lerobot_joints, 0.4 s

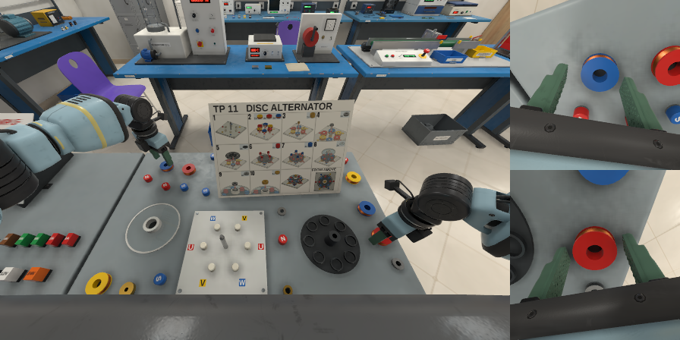R joints 76 78 -71 125 73 -79 25, 364 -368 18, -1 0 -100, 39 -92 0, 62. L joints 110 35 -98 55 92 -78 -10, 642 348 42, 0 1 -100, -50 -87 -1, 62. Torso joints 416. Base. Head 0 50. Camera 186 0 519, 64 0 -77, 0 -100 0
{"right_j1.pos": 76.4, "right_j2.pos": 77.8, "right_j3.pos": -70.9, "right_j4.pos": 125.4, "right_j5.pos": 72.5, "right_j6.pos": -79.1, "right_j7.pos": 25.1, "right_grip.pos": 57, "left_j1.pos": 109.6, "left_j2.pos": 35.2, "left_j3.pos": -97.8, "left_j4.pos": 54.8, "left_j5.pos": 92.1, "left_j6.pos": -77.9, "left_j7.pos": -10.1, "left_grip.pos": 56, "t1.pos": 416.0, "forward.pos": 0.0, "left.pos": 0.0, "turn_left.pos": 0.0, "pan.pos": 0.0, "tilt.pos": 49.9}

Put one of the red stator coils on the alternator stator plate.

{"right_j1.pos": 76.4, "right_j2.pos": 77.8, "right_j3.pos": -70.8, "right_j4.pos": 125.4, "right_j5.pos": 72.6, "right_j6.pos": -79.2, "right_j7.pos": 25.1, "right_grip.pos": 33, "left_j1.pos": 109.6, "left_j2.pos": 35.2, "left_j3.pos": -97.8, "left_j4.pos": 54.8, "left_j5.pos": 92.1, "left_j6.pos": -77.9, "left_j7.pos": -10.2, "left_grip.pos": 56, "t1.pos": 416.0, "forward.pos": -0.3, "left.pos": 0.0, "turn_left.pos": 0.0, "pan.pos": 0.0, "tilt.pos": 49.9}
